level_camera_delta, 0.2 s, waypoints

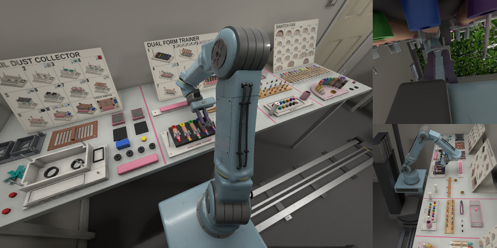R 70 411 381, 34 42 -84, 93 1 38, 14. Base. Camera 501, 0 75 66, 100 0 0

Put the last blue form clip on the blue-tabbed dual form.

R500507499500500500490 B500500500
